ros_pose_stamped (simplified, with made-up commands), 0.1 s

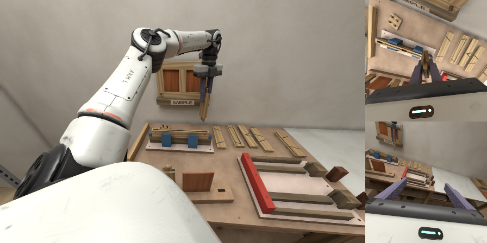R 375 -335 419, 65 66 -38, 75 -64 18, 128. L 535 506 295, 0 0 -100, 99 -15 0, 21. Base. Head 57 33. Camera 119 75 542, 46 70 -55, 84 -55 0
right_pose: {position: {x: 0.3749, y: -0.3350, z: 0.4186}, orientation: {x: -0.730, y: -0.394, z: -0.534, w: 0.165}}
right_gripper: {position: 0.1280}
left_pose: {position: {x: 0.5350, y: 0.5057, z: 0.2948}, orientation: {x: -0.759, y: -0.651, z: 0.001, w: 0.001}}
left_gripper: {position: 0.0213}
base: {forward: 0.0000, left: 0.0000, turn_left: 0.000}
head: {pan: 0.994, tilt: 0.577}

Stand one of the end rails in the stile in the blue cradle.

right_pose: {position: {x: 0.3749, y: -0.3348, z: 0.4190}, orientation: {x: -0.730, y: -0.394, z: -0.534, w: 0.165}}
left_pose: {position: {x: 0.5329, y: 0.4997, z: 0.2946}, orientation: {x: -0.706, y: -0.708, z: 0.001, w: 0.001}}
left_gripper: {position: 0.0003}
base: {forward: -0.0001, left: 0.0000, turn_left: 0.000}
